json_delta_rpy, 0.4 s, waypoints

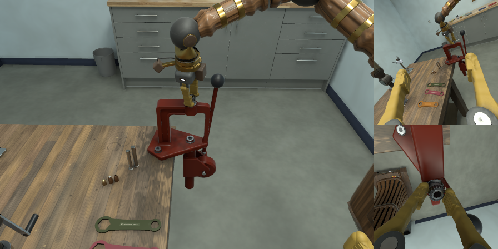R 498 -447 199, -8 -21 -97, -35 -91 22, 27. L 378 91 365, 39 -92 -7, -91 -37 -19, 100. Camera 502 197 620, 1 -77 -63, -100 -2 0

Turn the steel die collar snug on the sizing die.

{"right": {"position": {"x": 8.6, "y": -3.7, "z": 0.6}, "rotation": {"roll": -0.3, "pitch": -0.1, "yaw": 1.5}, "grip": 0.00}, "left": {"position": {"x": -0.3, "y": -0.2, "z": 0.1}}}
